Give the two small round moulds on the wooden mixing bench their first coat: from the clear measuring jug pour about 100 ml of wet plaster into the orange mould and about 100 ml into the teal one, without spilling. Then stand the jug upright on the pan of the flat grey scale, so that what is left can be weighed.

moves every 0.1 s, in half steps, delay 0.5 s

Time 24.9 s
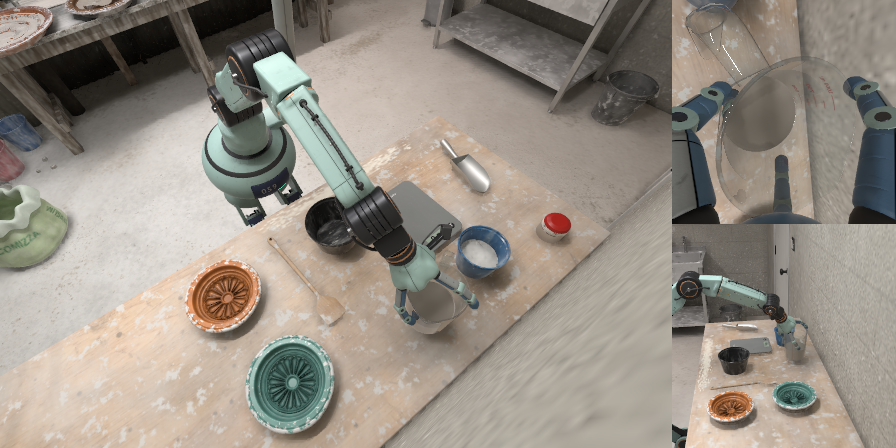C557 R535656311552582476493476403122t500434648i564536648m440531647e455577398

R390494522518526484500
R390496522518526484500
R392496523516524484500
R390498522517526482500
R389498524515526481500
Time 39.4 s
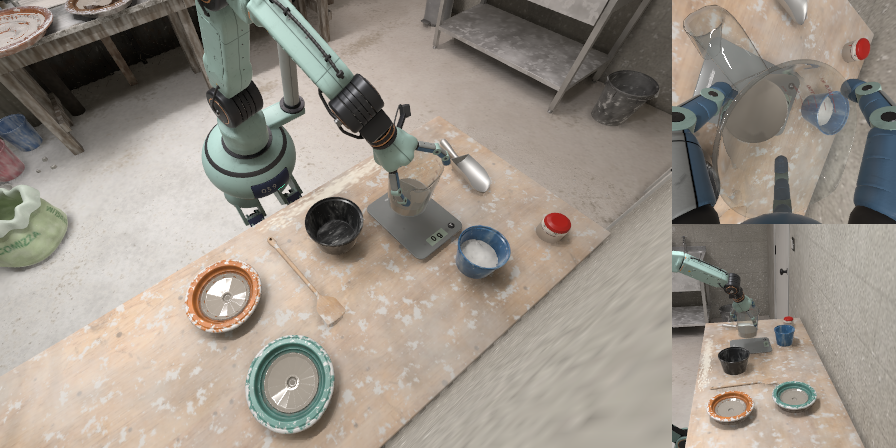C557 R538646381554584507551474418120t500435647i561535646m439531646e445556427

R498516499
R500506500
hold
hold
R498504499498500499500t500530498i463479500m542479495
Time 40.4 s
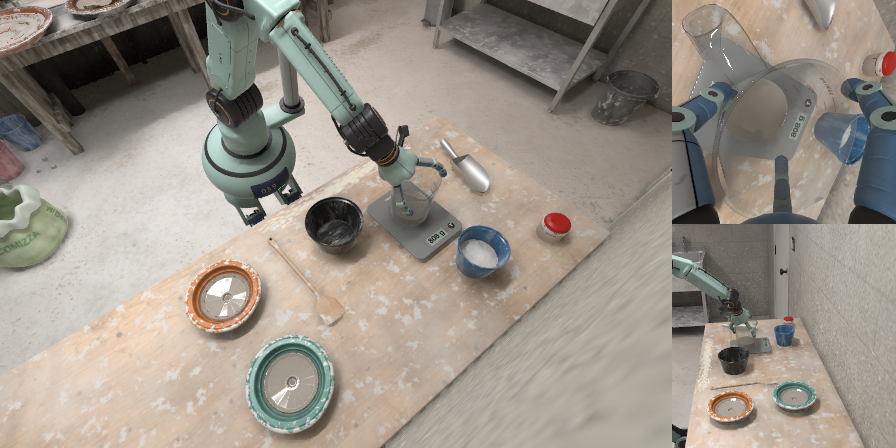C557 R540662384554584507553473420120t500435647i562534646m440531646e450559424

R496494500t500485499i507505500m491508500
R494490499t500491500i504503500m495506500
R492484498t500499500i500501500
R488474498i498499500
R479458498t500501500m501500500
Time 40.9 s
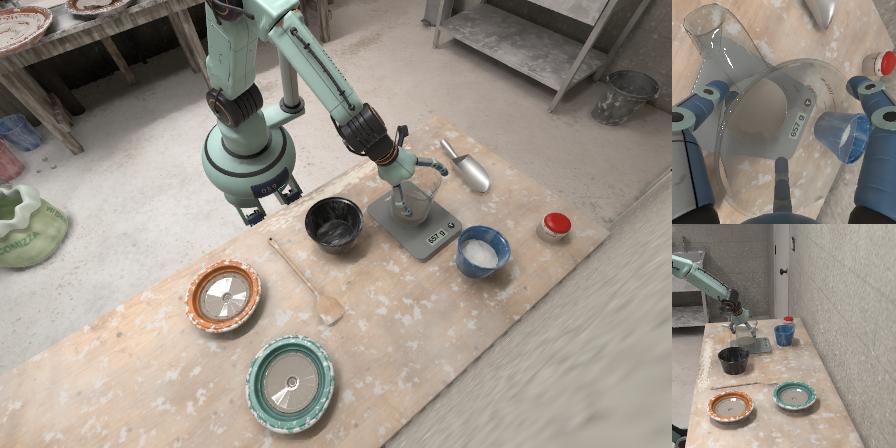C557 R539662384554584506553472420131t500430647i567538646m436533646e449558424

R470444497
R460434494
R454426493
R453422495
R455424494
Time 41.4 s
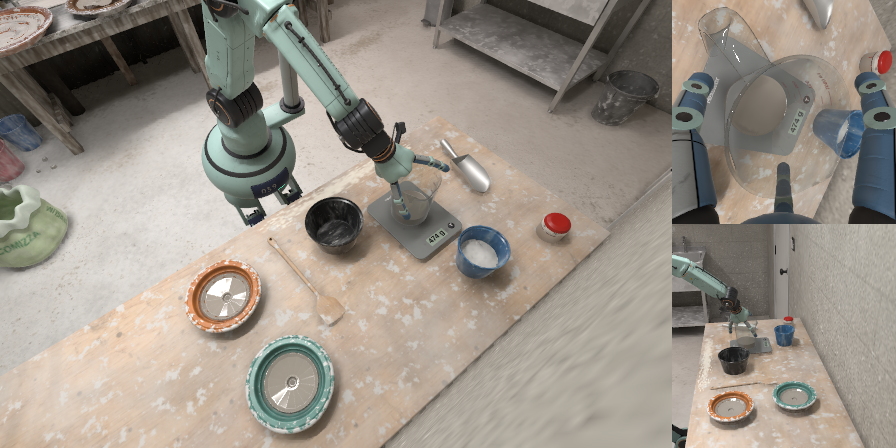C557 R537657384554584506553472420142t500418647i571541647m428541646e445556427

R462436495
R469448495
R478460495
R486474497
R494488499
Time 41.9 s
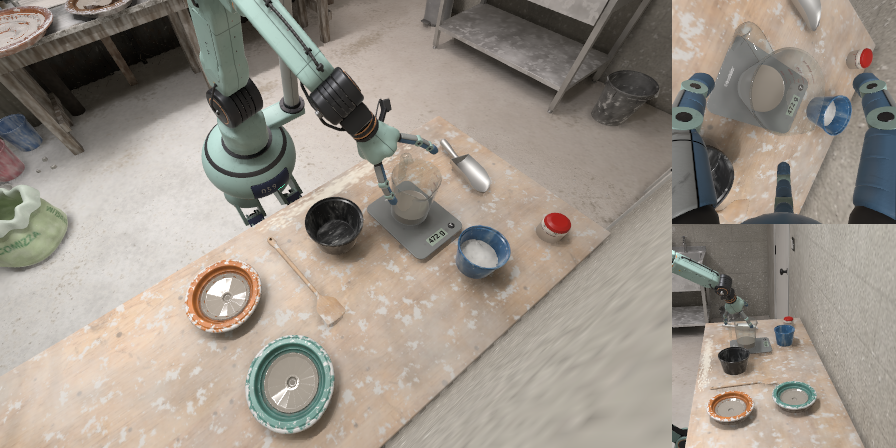C557 R525638383554584506553472420142t500418647i571541646m429541646e433551436

R498496499
hold
hold
hold
hold
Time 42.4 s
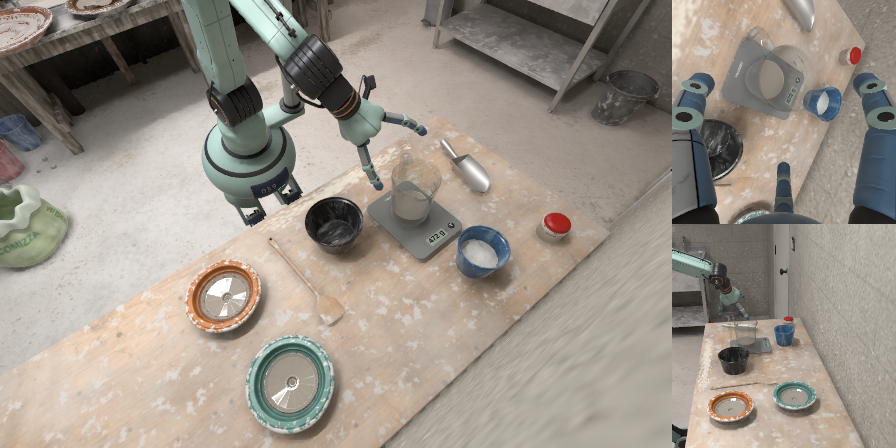C557 R519626382554584506553472420142t500418647i571541646m429541646e429549440

hold
hold
hold
hold
hold
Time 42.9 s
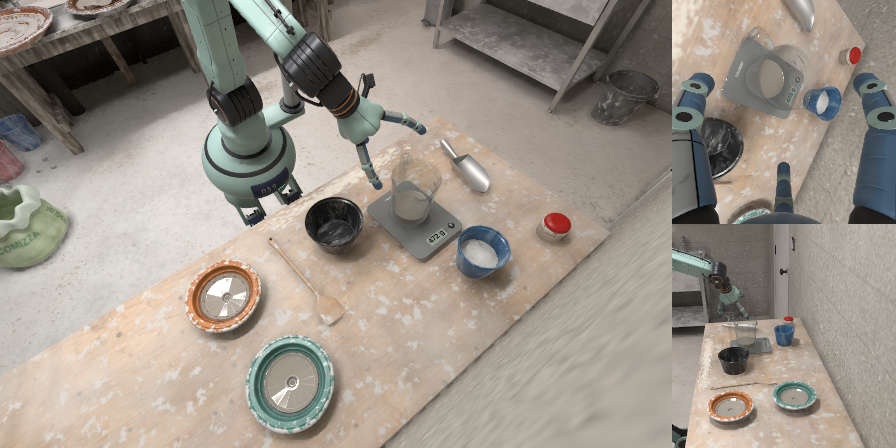C557 R519626382554584506553472420142t500418647i571541646m429541646e429549440

hold
hold
hold
hold
hold
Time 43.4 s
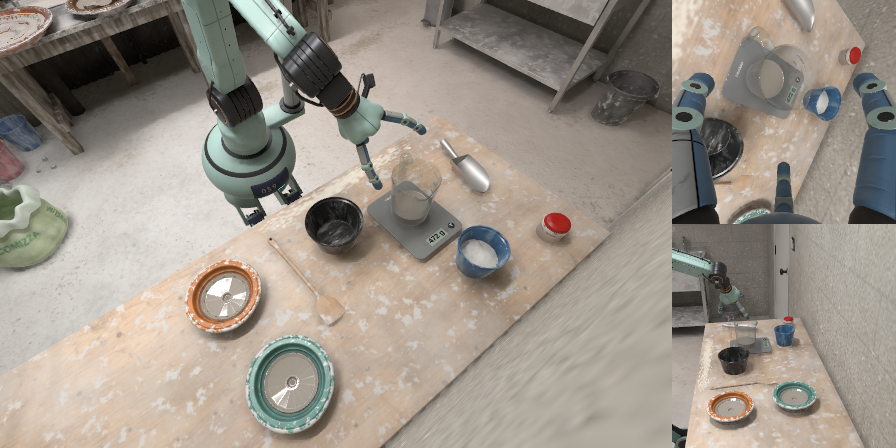C557 R519626382554584506553472420142t500418647i571541646m429541646e429549440

hold
hold
hold
hold
hold
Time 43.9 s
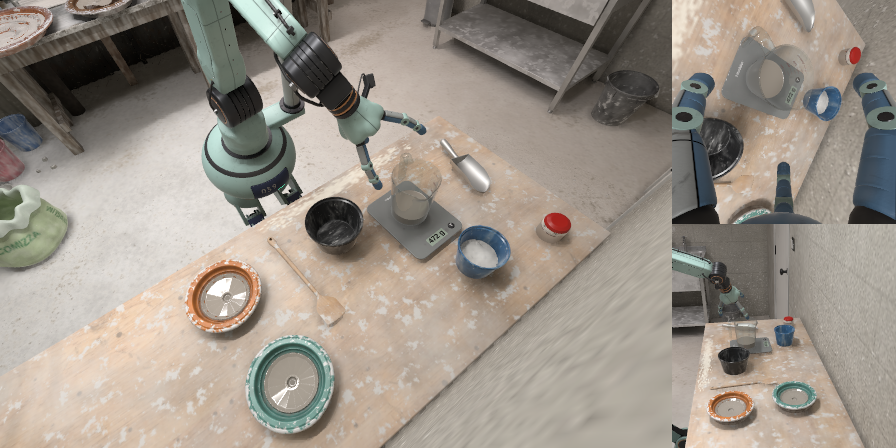C557 R519626382554584506553472420142t500418647i571541646m429541646e429549440

done
